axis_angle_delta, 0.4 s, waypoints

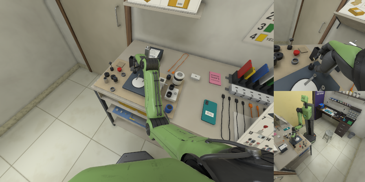R 664 -63 109, 32 16 -93, 94 3 33, 35, tips 15 23 124, 25 76 126, 7 70 125, -10 40 66. Base. Camera 117 -7 604, 58 -6 -82, -11 -99 0

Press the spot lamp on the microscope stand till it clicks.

position: 0.0 -0.3 -0.3; rotation: -0.21 0.97 0.08 3.3; gripper: 2.7; thumb: 0.0 0.0 0.0; index: -0.3 -1.7 -0.3; middle: 0.0 0.0 0.0; ring: 0.0 0.0 0.0
base: 0.0 0.0 0.0
